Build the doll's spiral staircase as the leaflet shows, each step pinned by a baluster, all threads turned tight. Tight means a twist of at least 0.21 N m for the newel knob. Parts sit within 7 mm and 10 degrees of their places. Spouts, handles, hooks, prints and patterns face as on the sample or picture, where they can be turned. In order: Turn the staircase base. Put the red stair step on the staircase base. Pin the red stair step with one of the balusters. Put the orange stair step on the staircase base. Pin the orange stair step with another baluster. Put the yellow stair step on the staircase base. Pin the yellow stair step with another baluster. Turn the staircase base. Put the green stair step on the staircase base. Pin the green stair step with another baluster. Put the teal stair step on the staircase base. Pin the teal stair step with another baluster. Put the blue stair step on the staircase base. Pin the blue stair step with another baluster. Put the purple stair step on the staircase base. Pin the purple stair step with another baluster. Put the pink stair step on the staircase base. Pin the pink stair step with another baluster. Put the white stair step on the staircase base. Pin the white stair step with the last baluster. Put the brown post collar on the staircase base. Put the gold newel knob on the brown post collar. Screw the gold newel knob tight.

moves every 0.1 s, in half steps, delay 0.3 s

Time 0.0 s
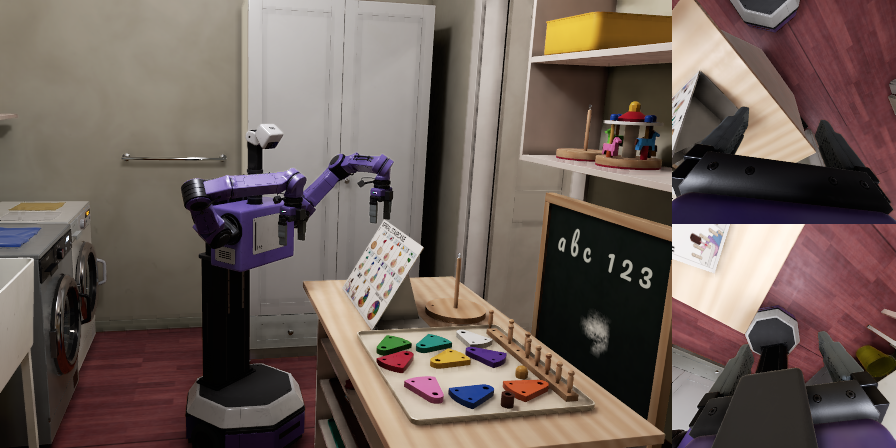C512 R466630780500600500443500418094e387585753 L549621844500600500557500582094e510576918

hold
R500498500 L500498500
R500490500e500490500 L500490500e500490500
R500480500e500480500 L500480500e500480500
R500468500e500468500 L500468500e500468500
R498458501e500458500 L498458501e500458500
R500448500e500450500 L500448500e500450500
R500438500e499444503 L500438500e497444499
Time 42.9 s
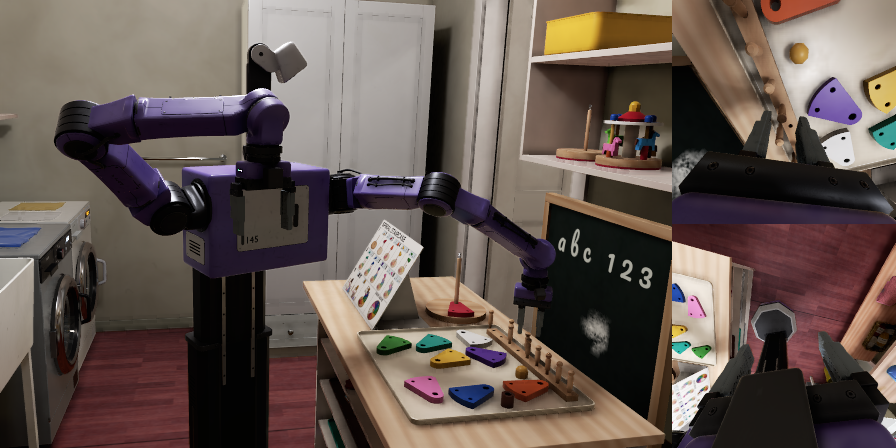C512 R467565534500600500419500441094e384520535 L637653635500600501406500533036e565557617

hold
hold
L500500500
hold
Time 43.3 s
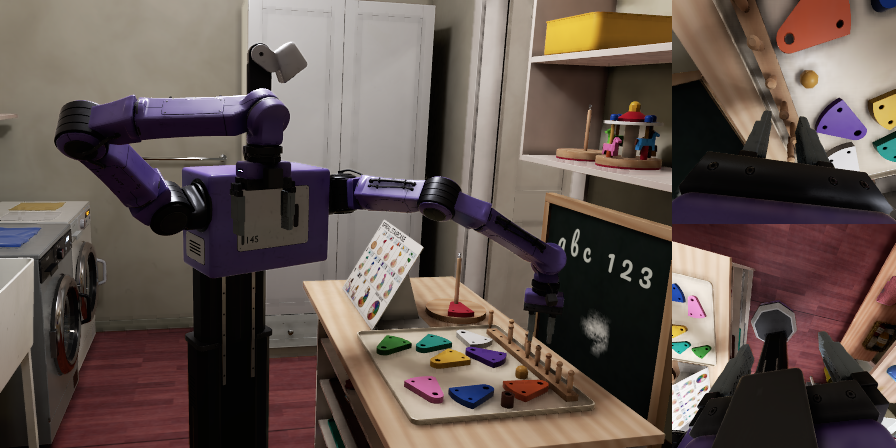C512 R467565534500600500419500441094e384520535 L640654626500600500406500534036e566560618

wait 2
L500516500
L498532499
L498548499e503536503
L499552498e505540505
L500550500e506540508
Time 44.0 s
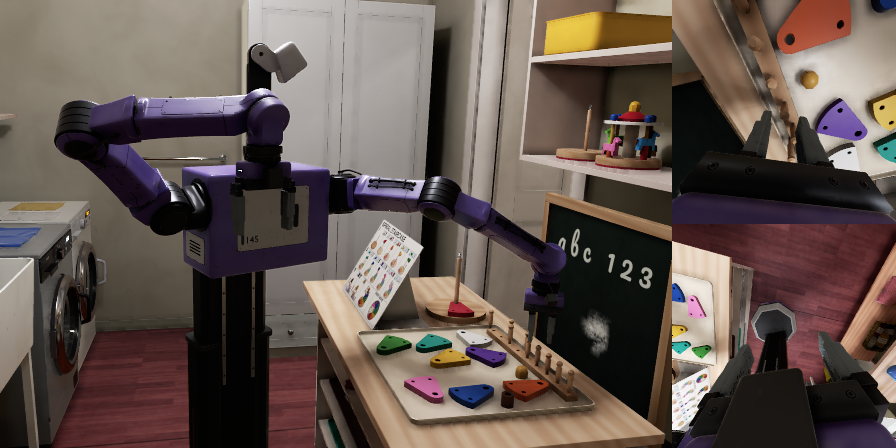C512 R467565534500600500419500441094e384520535 L640654626500600500406500534036e566560618

L500542500e506536508
L499528502e504520507
Le501510502
hold
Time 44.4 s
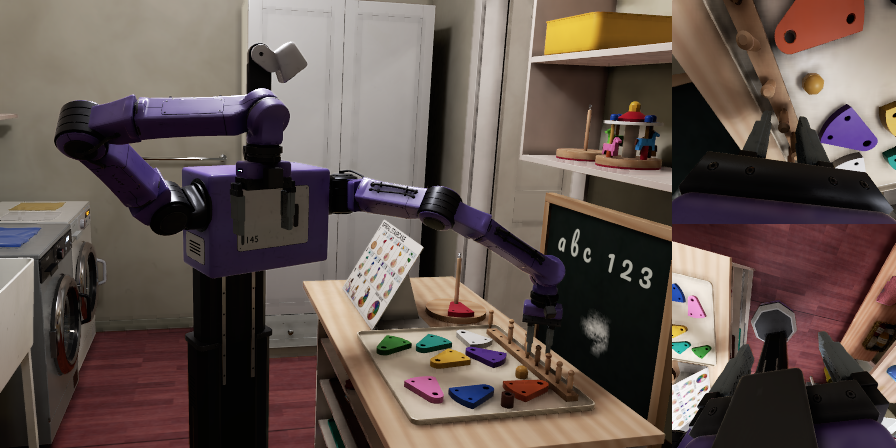C512 R467565534500600500419500441094e384520535 L639663626500600500406500534036e567566619

hold
hold
L500500500500502500464
hold
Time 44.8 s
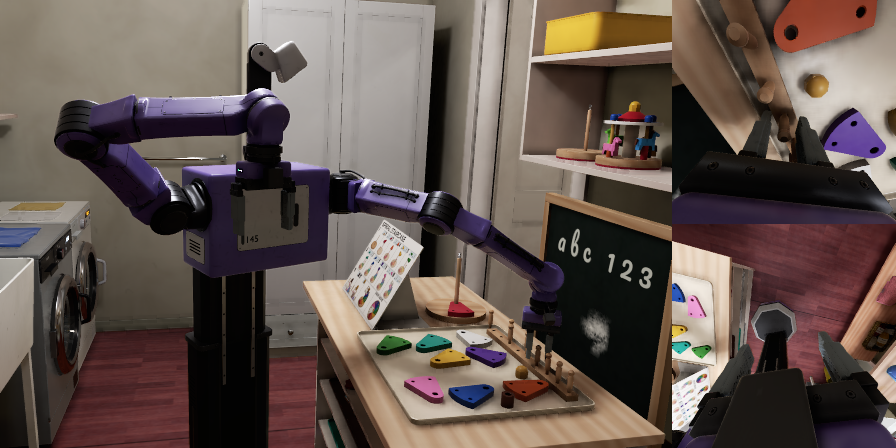C512 R467565534500600500419500441094e384519535 L639666626500600500406500534036e567569620

hold
hold
hold
hold
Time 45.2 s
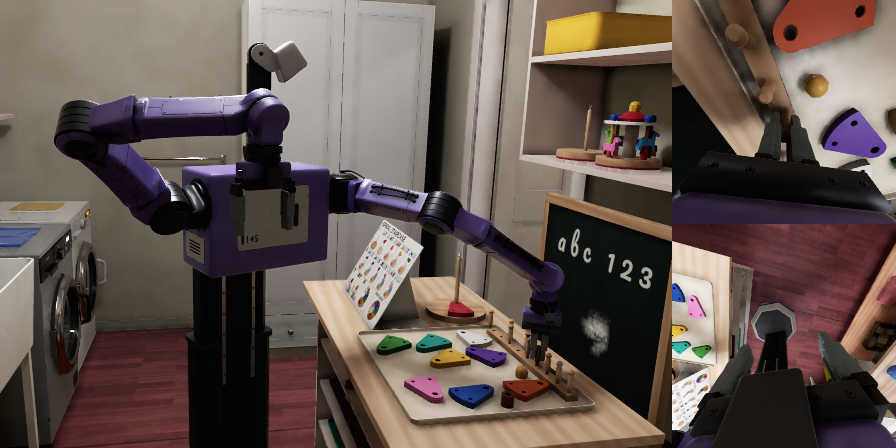C512 R467565534500600500419500441094e384519535 L639666626500600500406500534014e567569620

L500480500
L497462503
L479444523
L458442549500498500500
L436454576e476430475
L425470590e478440482
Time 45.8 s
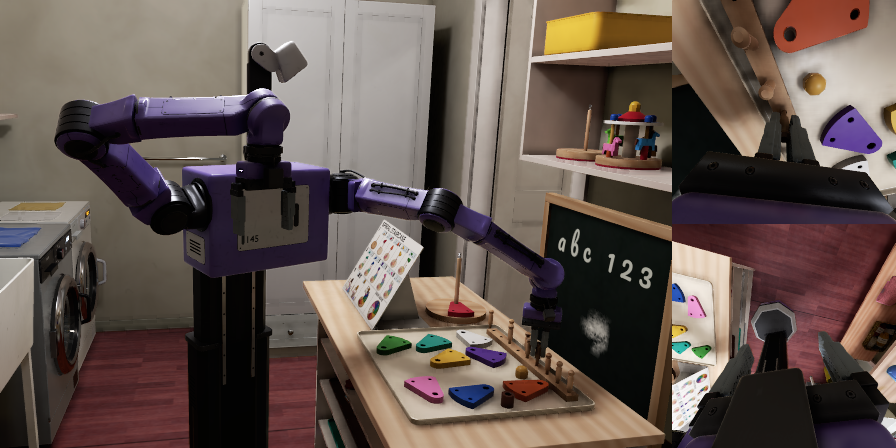C512 R467565534500600500419500441094e384519535 L639663626500600500406500535014e567567619

L418486600501498502500e482454489
L417494604e488460497
L420498607
L424500608502498501500
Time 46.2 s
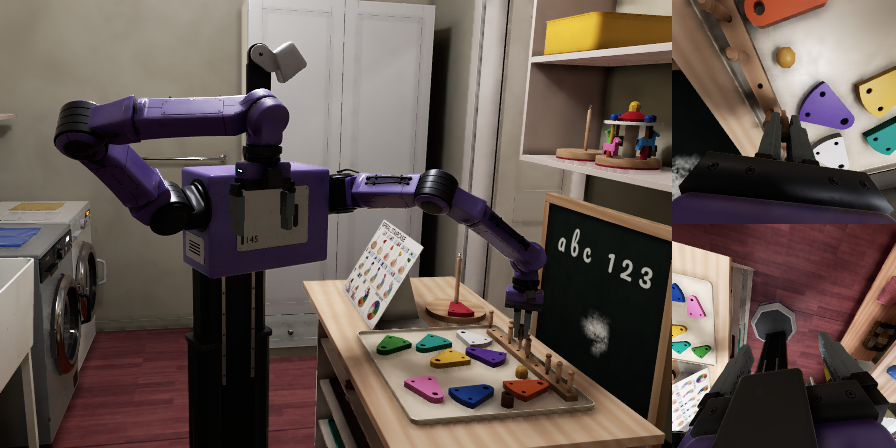C512 R467565534500600500419500441094e384520535 L629655639501600500406501534014e563555615

L433500615e515478529
L438500618e522490535
L449498621502498501500
L457500625
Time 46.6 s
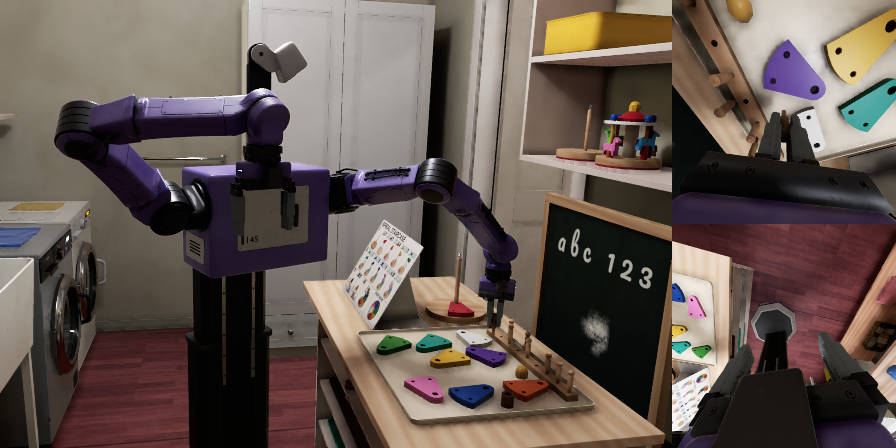C512 R467565534500600500419500441094e384520535 L615655657500600500405500533014e562548616

L466500628
L472500629e539510572
L478498629502498501500e538520576
L482498630e535524580
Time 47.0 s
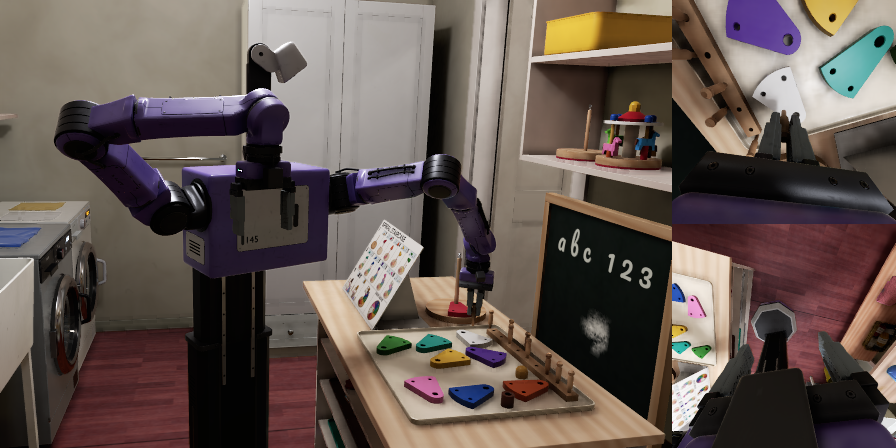C512 R467565534500600500419500441094e384520535 L607655678500600501405500532014e567547624

L486498624e530524580
L488500615e525522579
L490500593e518516567
L493500566e511512546
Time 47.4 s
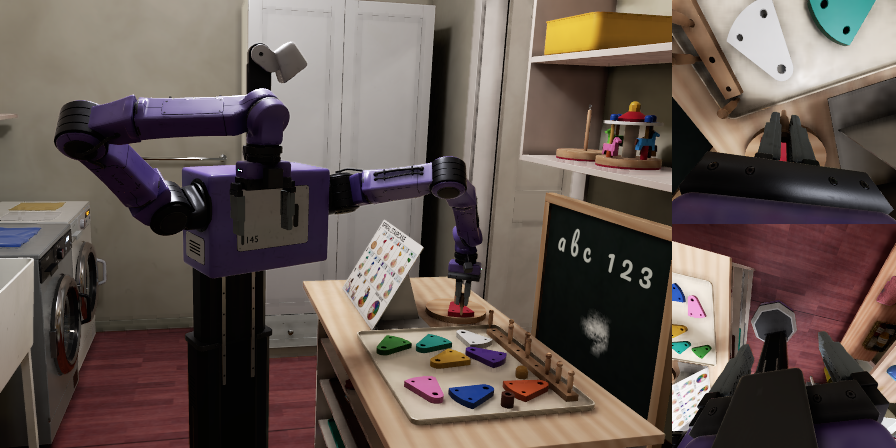C512 R467565534500600500419500441094e384520535 L603654701500600501405499531014e574549637

L495498536
hold
hold
hold
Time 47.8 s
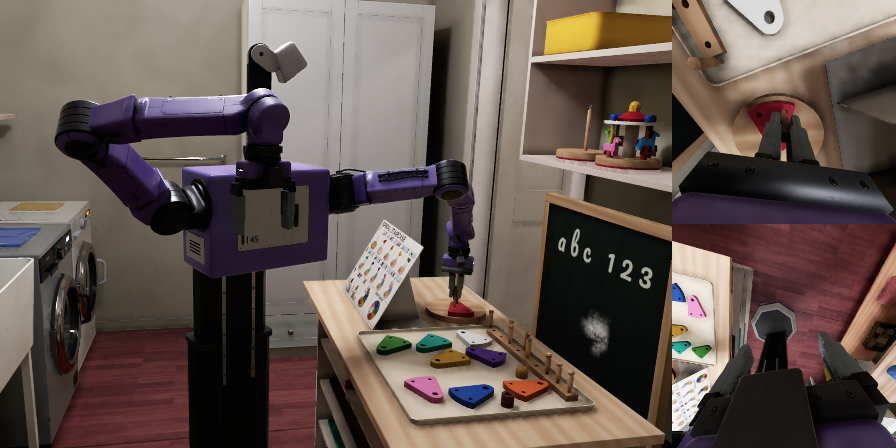C512 R467564534500600500419500441094e384520535 L601655716500600502405499531014e577552649

L500500500
hold
hold
hold
hold
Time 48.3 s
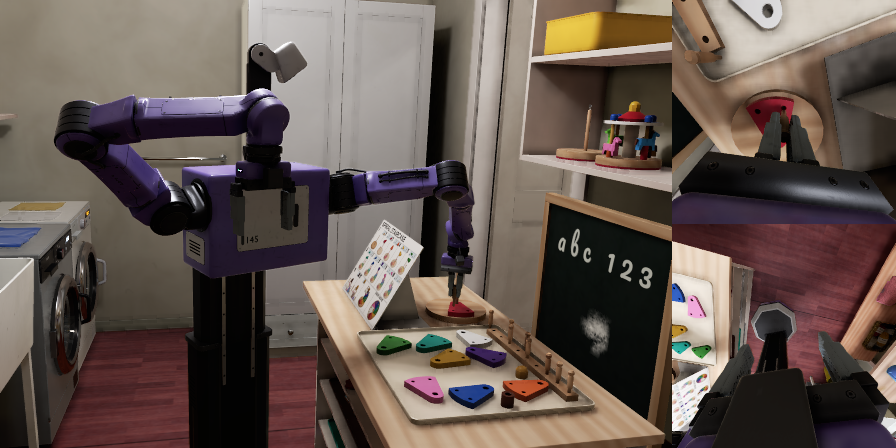C512 R467565534500600500419500441094e384520535 L601654717500600502405499531014e577553650

hold
L500500500
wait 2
L500510500
L502520501499498502500
L502528501
L502528501
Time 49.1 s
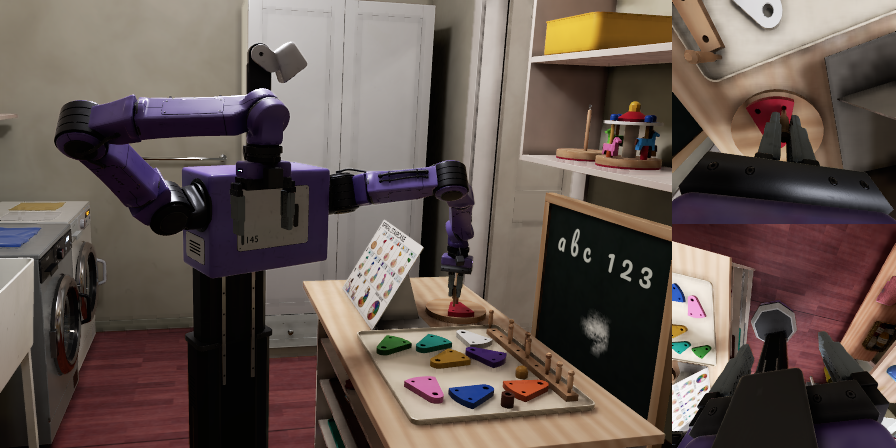C512 R467565534500600500419500441094e384520535 L601654717500600502405499531014e577553650

L500528500
L498528499
L500530500
L500534500
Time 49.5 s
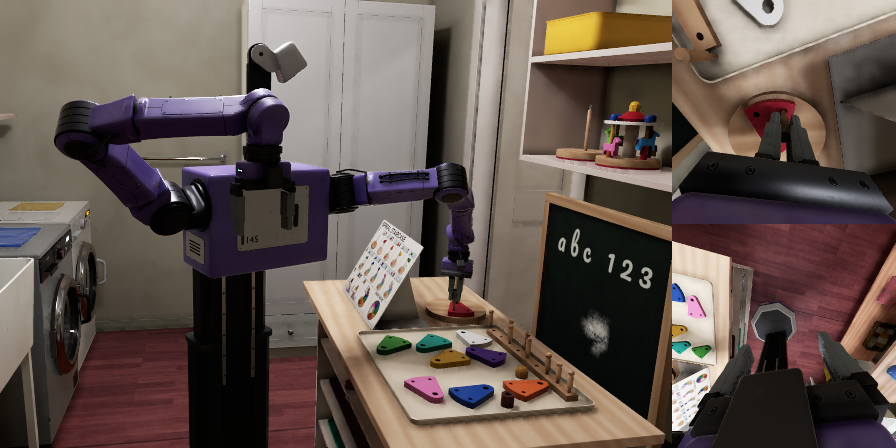C512 R467565534500600500419500441094e384520535 L602658717499600502405499530014e578555652

L500534500
L500532500e502520507
L501524498e501516502
Le501512502
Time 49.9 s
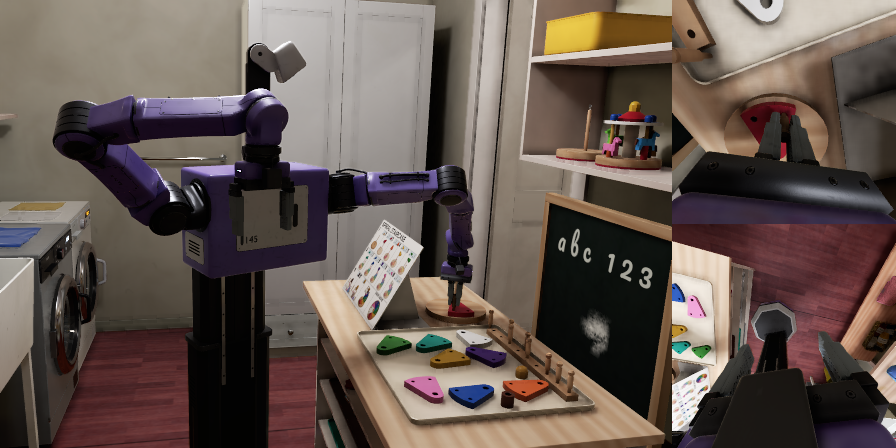C512 R467565533500600500419500441094e384520535 L601662717499600502405499530014e578557654

hold
L501514498
hold
hold
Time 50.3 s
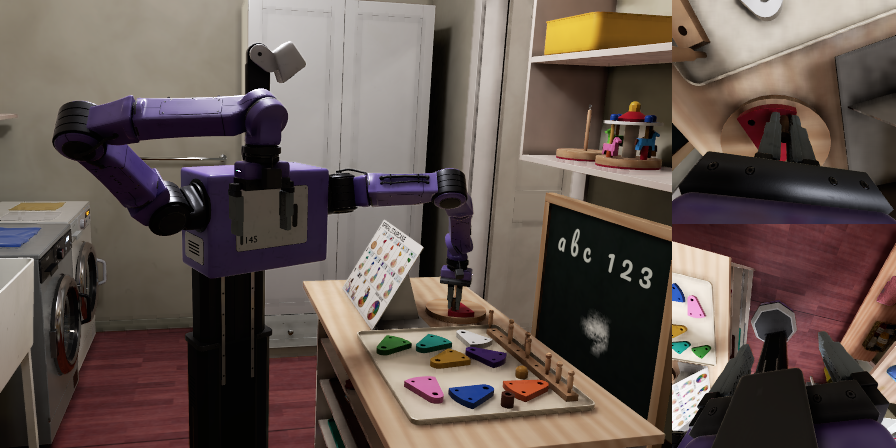C512 R466565533500600500419500441094e384520535 L601665717500600502405499530014e579559654

hold
L501508498
L501504498
L501502498
L501502498500502500512
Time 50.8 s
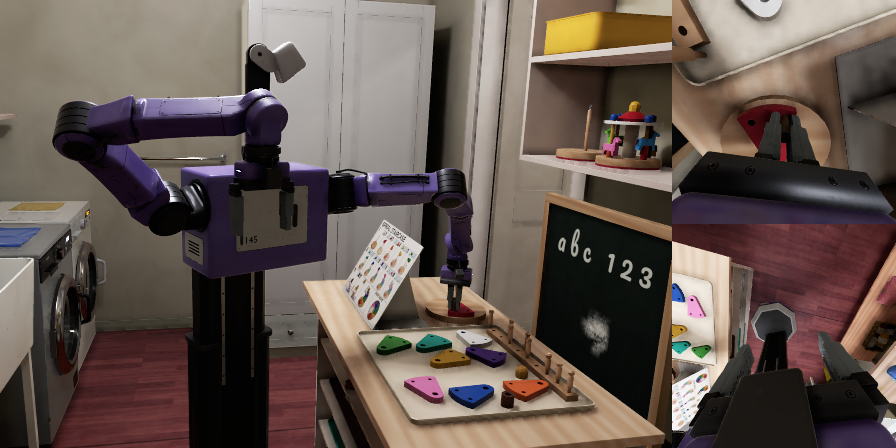C512 R467565533500600500419500441094e384520535 L601665717500600502405499530014e579559654

hold
hold
hold
L500496500
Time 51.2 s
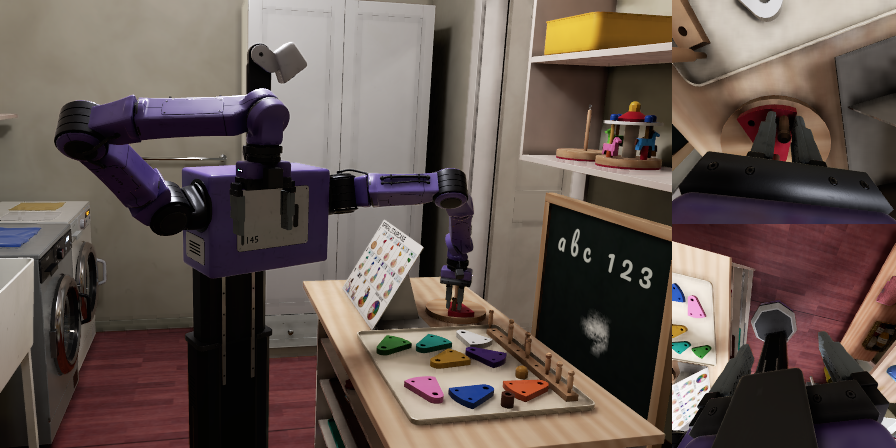C512 R467565534500600500419500441094e384520535 L601665717499600502405499530026e579558654

L500480500
L499460496
L497440472500504500500e490462458
L494434445502510499500e482456427
L491448409504516499500
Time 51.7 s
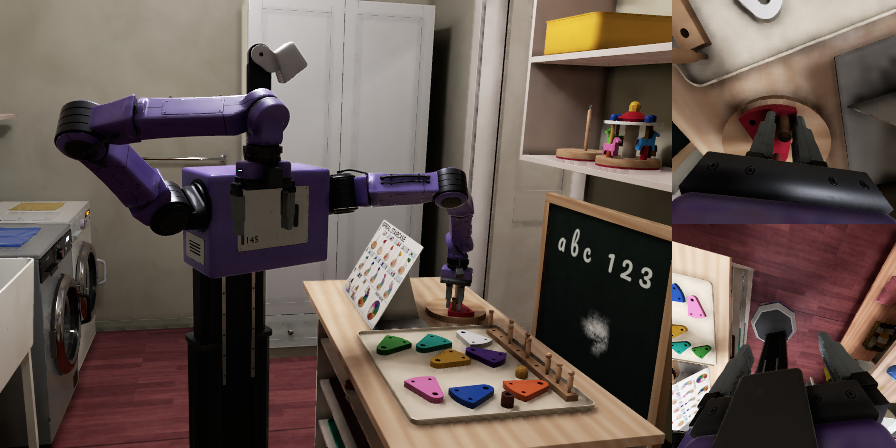C512 R467564534500600500419500441094e384520535 L602663717500600502405499531026e579558654

L487470385505518497500
L485490368504518499500
L484500365504516499500e448474393
L486504364504516499500e442482398
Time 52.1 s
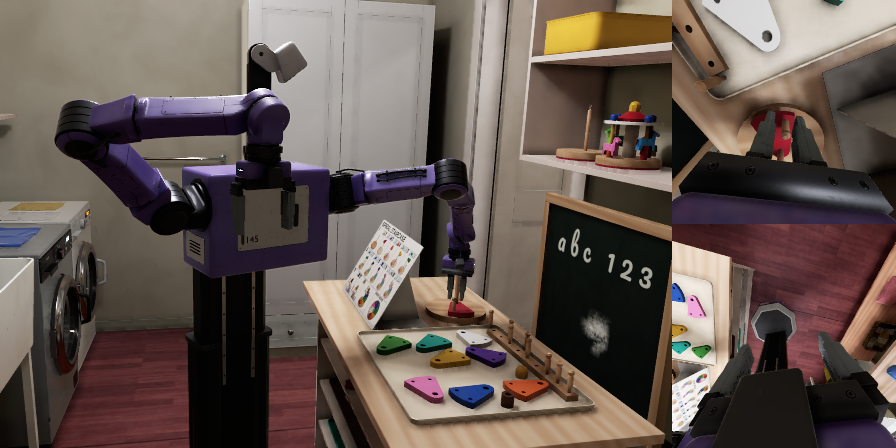C512 R467564534500600500419500441094e384520535 L601653707501600504407499537026e576551643

L490506367505516497500e437486403
L495506364503518497500e432484412
L498508365502518499540e432492420
L505508365502518499540e429494425
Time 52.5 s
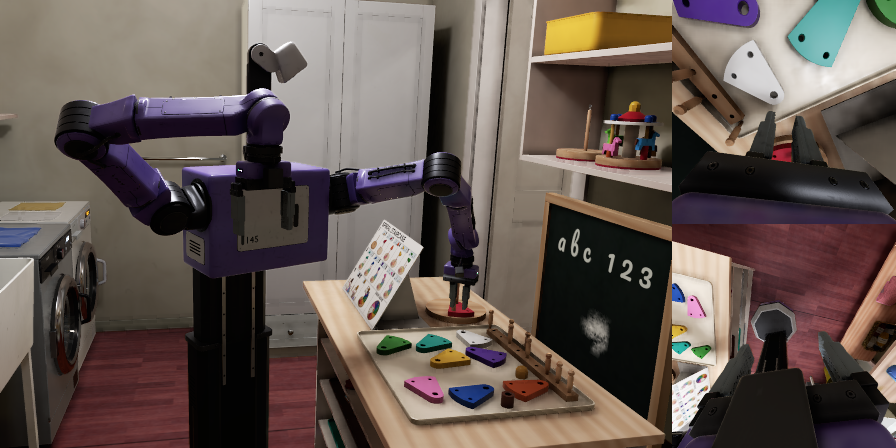C512 R467565534500600500419500441094e384520535 L598653684502600507411499546026e567546625

L511508366505516497540e431502434
L519508364503516497528e433506441
L525508366503516497500e439514449
L531508366503518497500e447520457
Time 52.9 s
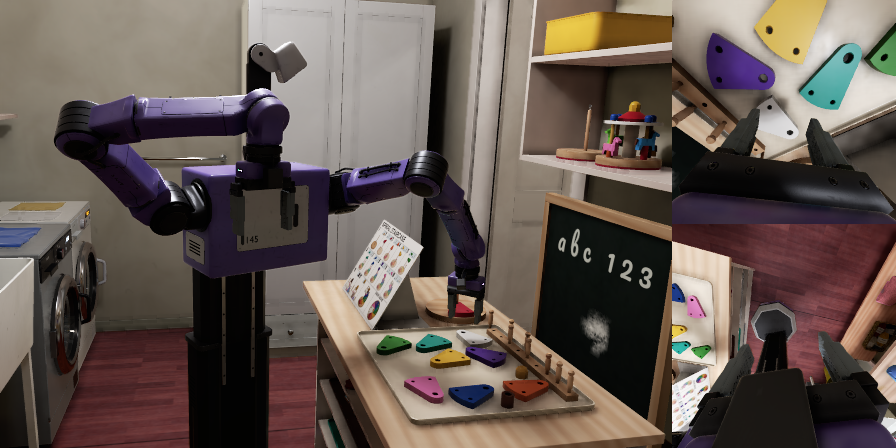C512 R467565534500600500419500441094e384520535 L598654660505600509416499555080e555544610

L535508369503518497500e454526463
L543506369503516497500e463530469
L546508372503516497500e473536476
L550510373503516497500e482538483
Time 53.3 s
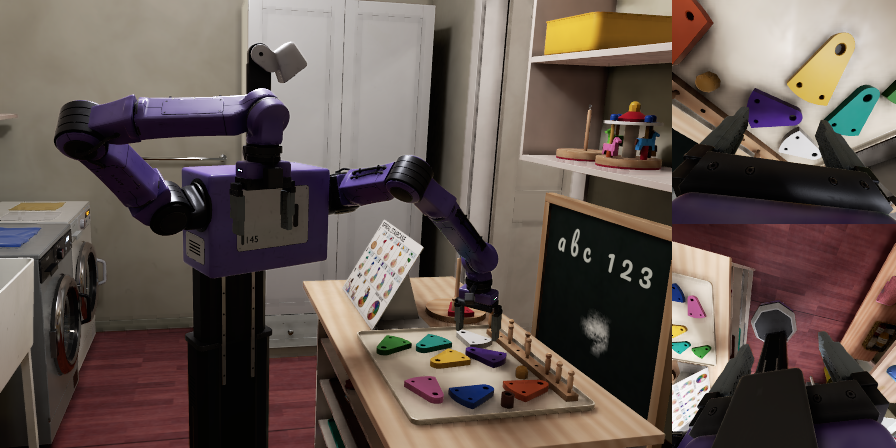C512 R467565534500600500419500441094e384520535 L602656637508599511422499563094e544546600

L550514375501518496500e491546487
L548520380501518496500
L544528389502518494500
L532534417501514496500
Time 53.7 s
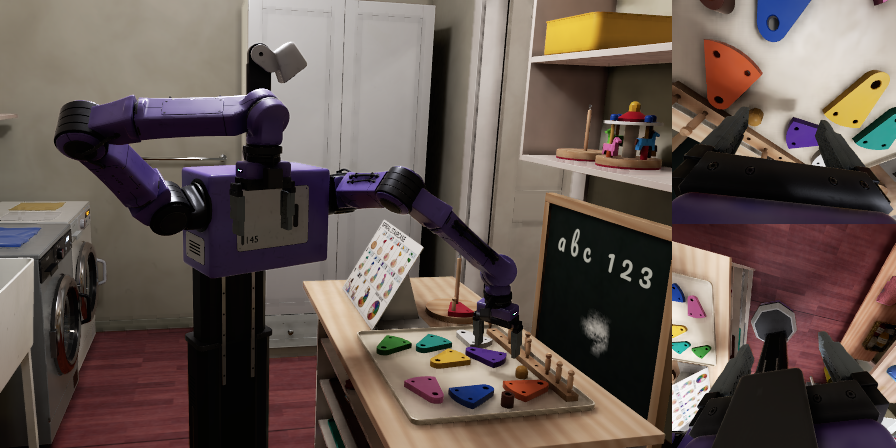C512 R467565534500600500419500441094e384520535 L610657615511599512429499570094e539552596

L522534448501510496500
L512524476
hold
hold
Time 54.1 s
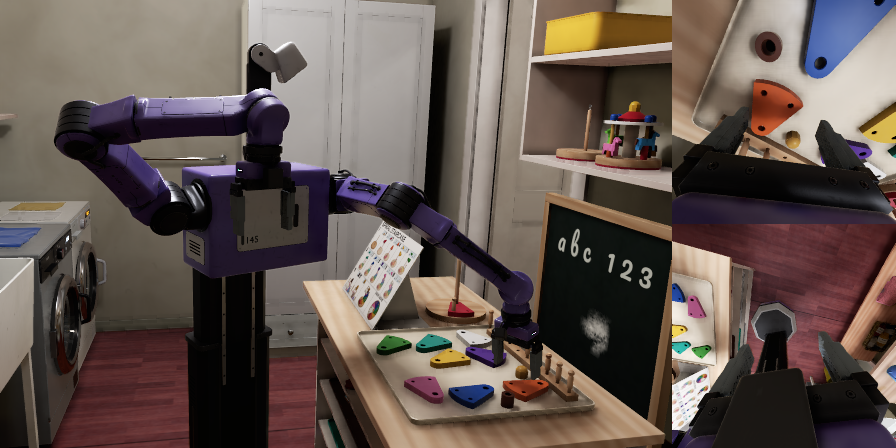C512 R467565534500600500419500441094e384520535 L617662597514598512436499577094e539561595

hold
hold
L498512499500502500500
L498526499
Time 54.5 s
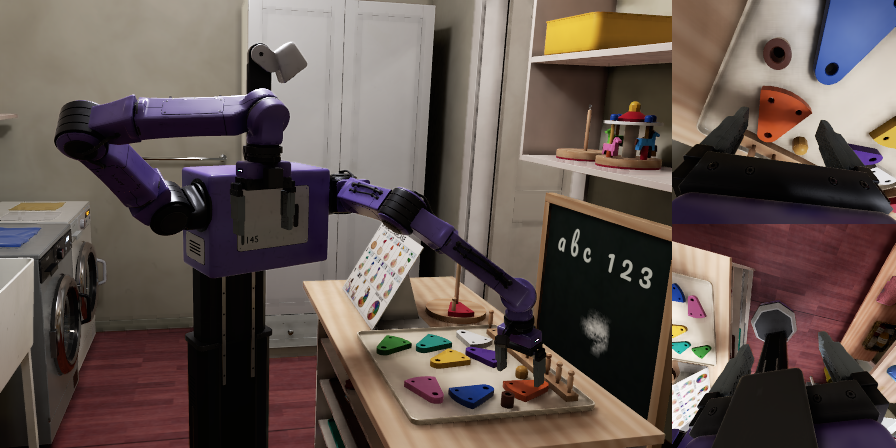C512 R467565534500600500419500441094e384520535 L618664595515598512437500578094e541564595

L498540499
L500544500
L500540500
L498534499
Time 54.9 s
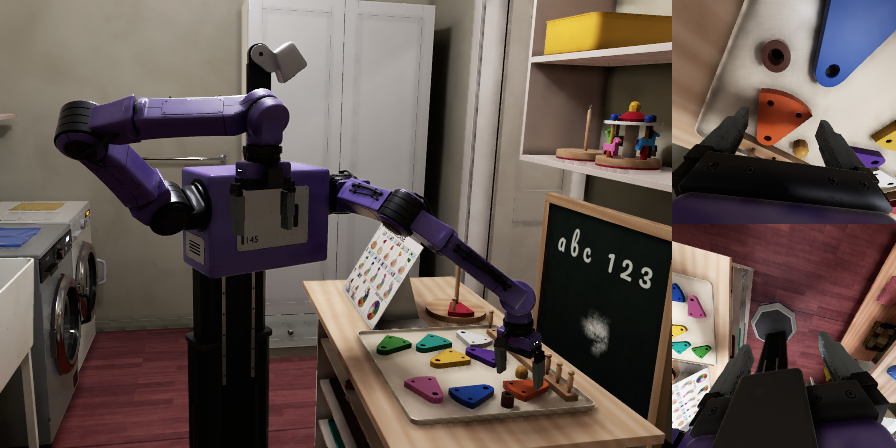C512 R467565534500600500419500441094e384520535 L618667595515598512438500578094e541565595

L498520499
hold
hold
hold
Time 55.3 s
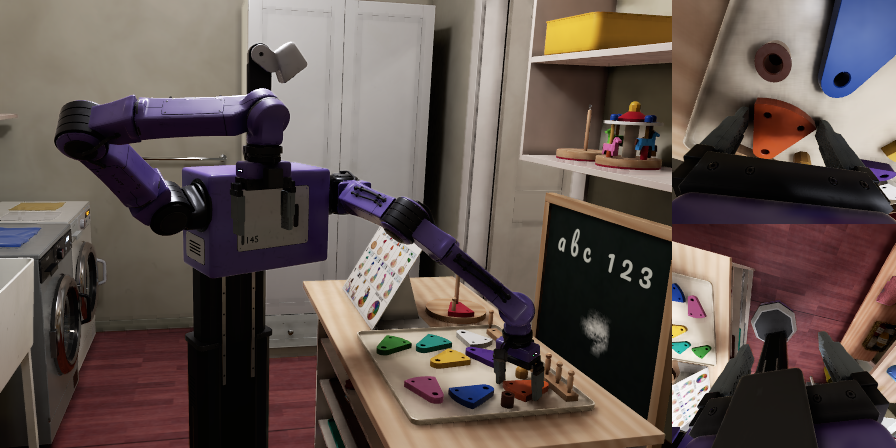C512 R467565534500600500419500441094e384520535 L618674594515598512438500578094e543570597

L502500501500500500460
L502500501500500500460
L500500500500500500460
L500500500500500500490e492504498
L500500500500500500490
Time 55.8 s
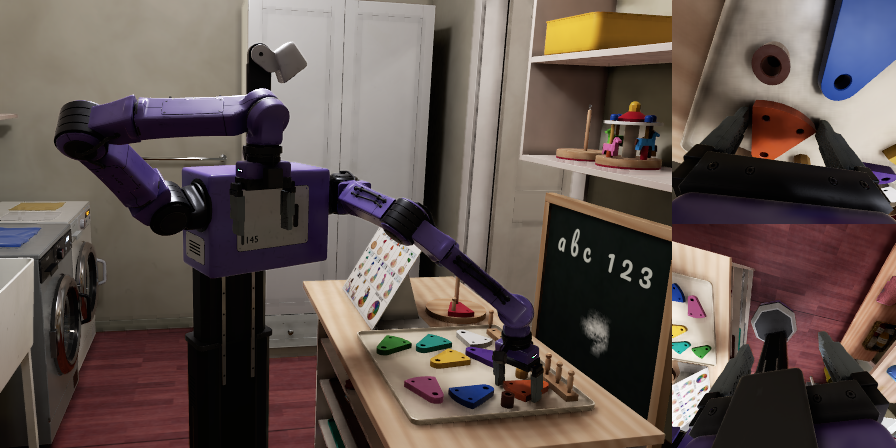C512 R467565534500600500419500441094e384520535 L618674595515598512438500578086e543570597

L500500500500500500490
hold
hold
hold
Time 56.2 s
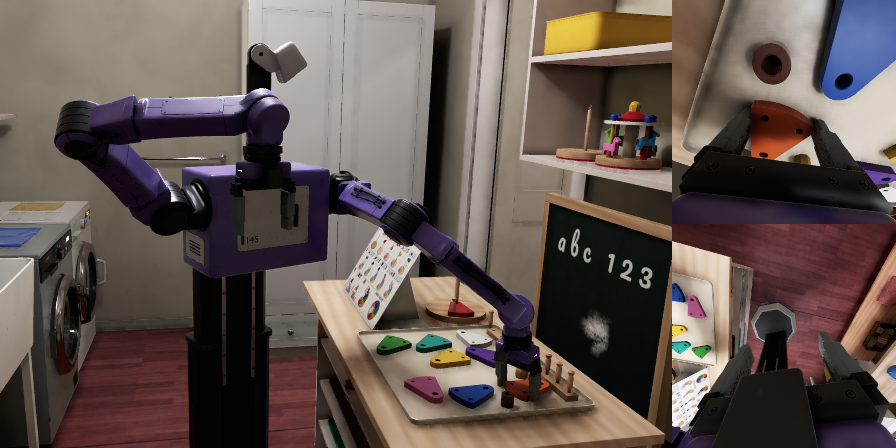C512 R467565534500600500419500441094e384520535 L618674595515598512438500578083e542571597

hold
L499480504500494500500
L499456510500484500500
L499426529500468500500
L498406553500456500500
L497400588500444500500e496426501
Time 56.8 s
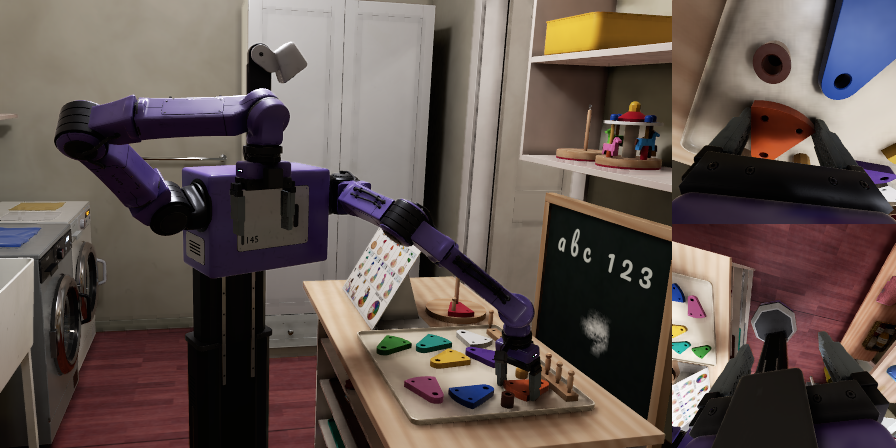C512 R467565534500600500419500441094e384520535 L618673595515598512436500577083e542571596

L498404617499440502500e500434506
L497416638499438502500e514440516
L498428648499438502500e526444526
L498440655499440502500e537454533
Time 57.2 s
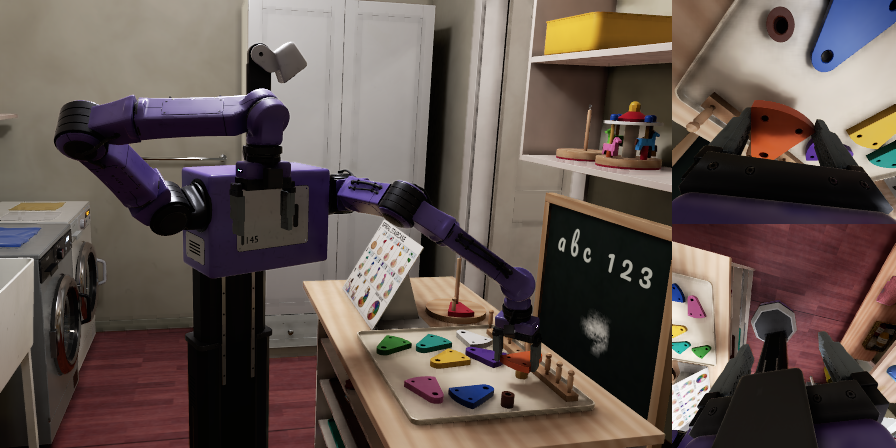C512 R467565534500600500419500441094e384520535 L618658605511598515418501558083e541560596

L497446659500442500500
L497450659500444500500
L496448656500444500500e551472549
L496448656500444500500
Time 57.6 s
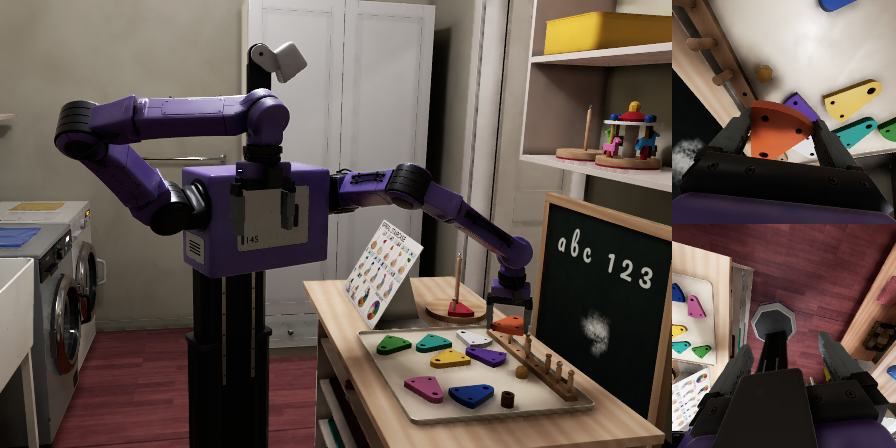C512 R467565534500600500419500441094e384520535 L617645630504598517403500525083e544550599

L496450656500444500500
L498450657500444500500
L498450657500444500500e560484580
L498448655500444500500e557490583
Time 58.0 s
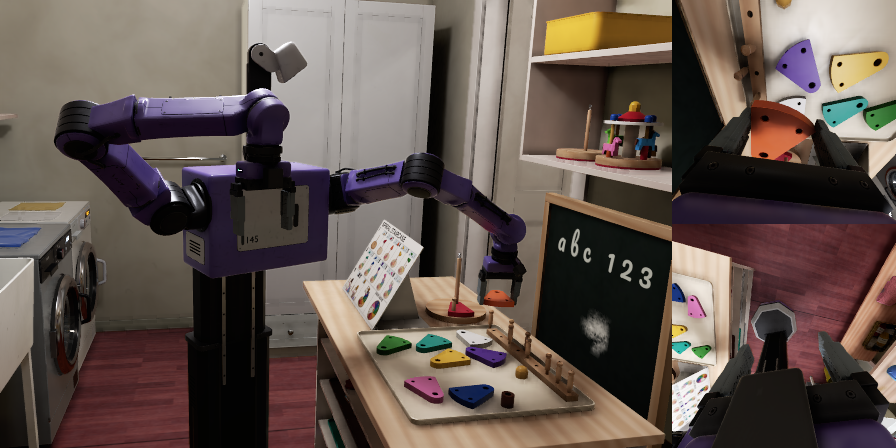C512 R467565534500600500419500441094e384520535 L617637657499599517400500491083e553544607

L498450655500444500500e555494591
L498448655500444500500e552494601
L497450652500444500500e546496607
L497454644502448501500
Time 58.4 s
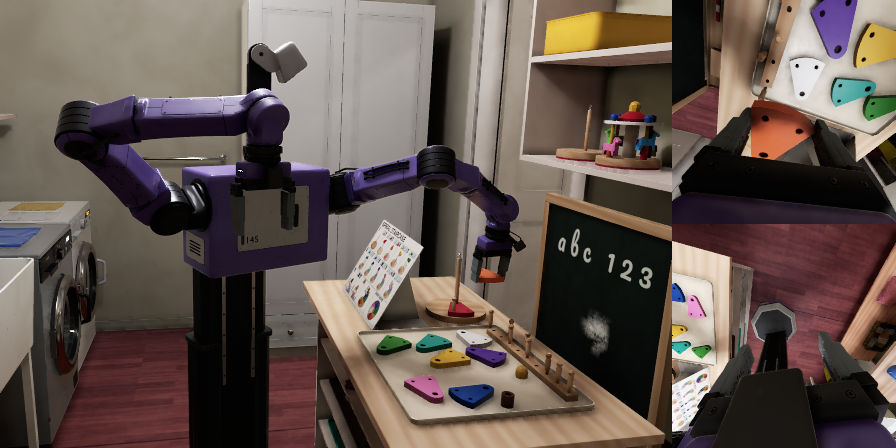C512 R467565534500600500419500441094e384520535 L617628684493599515409500458083e563541621

L498460626502454501500
L499468597502466501500
L499476566501476498500
L499486535
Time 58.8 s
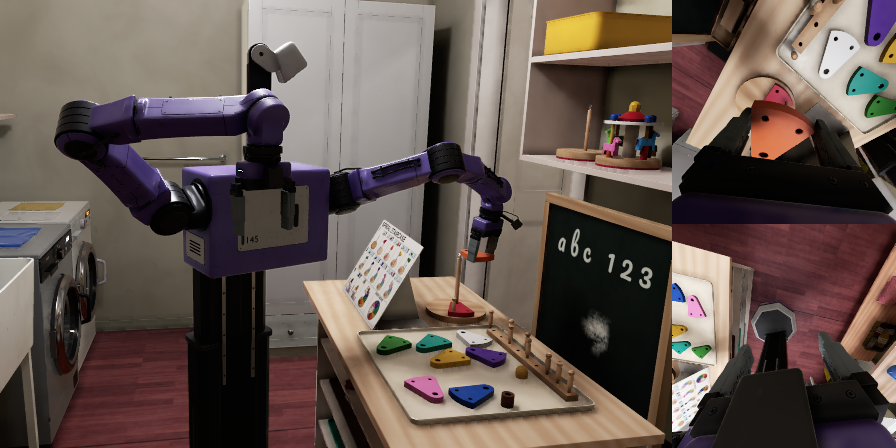C512 R467565534500600500419500441094e384520535 L616620710488599511427499431083e572540639

L498494514
hold
hold
hold
